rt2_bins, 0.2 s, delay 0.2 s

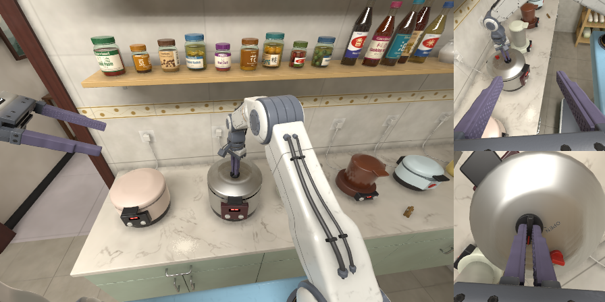R 813 -114 249, 0 0 -100, 80 60 0, 8. L 572 208 622, 22 -79 -57, -96 -27 0, 80. Camera 245 -10 827, 77 -9 -63, -12 -99 0

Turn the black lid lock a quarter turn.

0 128 129 128 128 128 126 113 128 128 128 128 128 128 0
